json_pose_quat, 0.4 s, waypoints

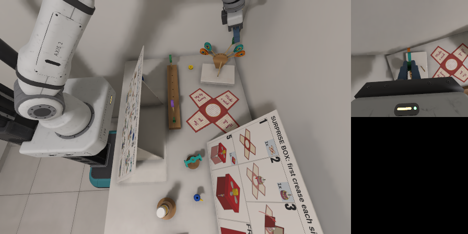R 724 282 193, 31 -5 -95, -18 -98 0, 9. Camera 504 -273 636, -6 44 -90, 100 -1 -7
{"arm": {"position": [0.724, 0.282, 0.193], "rotation": [0.013, 0.983, -0.088, 0.158], "gripper": 0.009}}

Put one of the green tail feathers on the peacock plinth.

{"arm": {"position": [0.720, 0.284, 0.182], "rotation": [0.013, 0.983, -0.087, 0.159], "gripper": 0.007}}
